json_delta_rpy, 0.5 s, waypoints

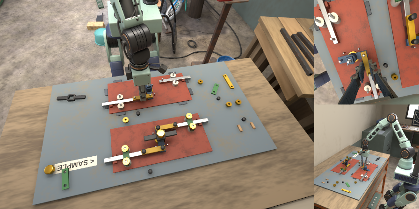R 470 0 55, 0 0 -100, 100 1 0, 17. Base. Camera 863 -27 615, -51 12 -85, 20 98 2

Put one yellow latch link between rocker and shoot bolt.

{"arm": {"position": {"x": 0.2, "y": 0.0, "z": 0.1}, "rotation": {"roll": 0.0, "pitch": -0.1, "yaw": 0.0}, "grip": 0.23}, "base": {"forward": 0.0, "left": 0.1, "turn_left": 0.0}}
